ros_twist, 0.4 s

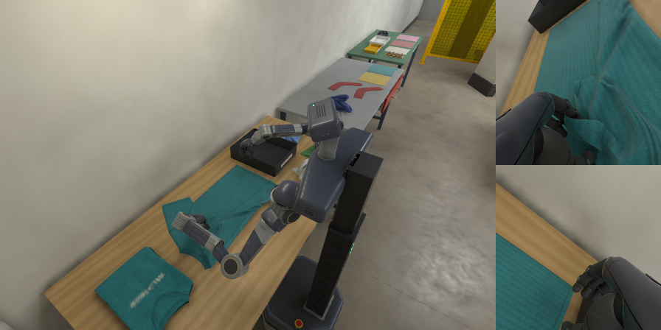R 550 -188 973, 0 0 -100, 100 0 0, 42, tips 15 18 125, 21 75 126, 4 76 126, -13 76 121, -28 77 110. L 490 303 832, 0 0 -100, -35 94 0, 37, tips 16 -25 124, 21 -77 125, 4 -77 125, -12 -73 122, -28 -76 109. Base. Camera -201 867 1987, 44 -63 -64, -82 -57 0

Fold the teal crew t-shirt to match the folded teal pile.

right_twist: {linear: {x: -0.044, y: -0.004, z: 0.035}, angular: {x: 0.00, y: 0.00, z: 0.00}}
right_gripper: {position: 0.042}
right_thumb: {thumb_x: 0.000, thumb_y: 0.000, thumb_z: 0.000}
right_index: {index_x: 0.000, index_y: 0.000, index_z: 0.000}
right_middle: {middle_x: 0.000, middle_y: 0.000, middle_z: 0.000}
right_ring: {ring_x: 0.000, ring_y: 0.000, ring_z: 0.000}
right_little: {little_x: 0.000, little_y: 0.000, little_z: 0.000}
left_twist: {linear: {x: 0.001, y: 0.025, z: 0.101}, angular: {x: 0.00, y: 0.00, z: 0.13}}
left_gripper: {position: 0.043}
left_thumb: {thumb_x: -0.002, thumb_y: 0.033, thumb_z: 0.003}
left_index: {index_x: 0.001, index_y: -0.008, index_z: 0.001}
left_middle: {middle_x: -0.001, middle_y: -0.004, middle_z: 0.001}
left_ring: {ring_x: 0.000, ring_y: -0.012, ring_z: 0.000}
left_little: {little_x: 0.000, little_y: -0.009, little_z: 0.000}
cmd_vel: {linear: {x: 0.000, y: 0.000}, angular: {z: 0.000}}
